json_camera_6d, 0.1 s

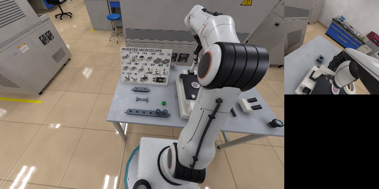R 394 -228 719, 0 58 82, 100 7 -5, 16, tips 21 48 176, 33 85 178, 9 85 177, -14 61 79, -31 59 72. Base. Camera 1435, 0 -60 -80
{"arm": {"position": [0.394, -0.228, 0.719], "rotation": [0.081, -0.813, 0.577, 0.997, 0.068, -0.045], "gripper": 0.016, "thumb": [0.021, 0.048, 0.176], "index": [0.033, 0.085, 0.178], "middle": [0.009, 0.085, 0.177], "ring": [-0.014, 0.061, 0.079], "little": [-0.031, 0.059, 0.072]}, "base": [0.000, 0.000, 0.000]}

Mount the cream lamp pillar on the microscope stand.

{"arm": {"position": [0.394, -0.225, 0.722], "rotation": [0.081, -0.813, 0.577, 0.997, 0.068, -0.044], "gripper": 0.001, "thumb": [0.024, 0.080, 0.163], "index": [0.030, 0.067, 0.171], "middle": [0.007, 0.070, 0.170], "ring": [-0.014, 0.061, 0.079], "little": [-0.030, 0.059, 0.073]}, "base": [0.000, 0.000, 0.000]}
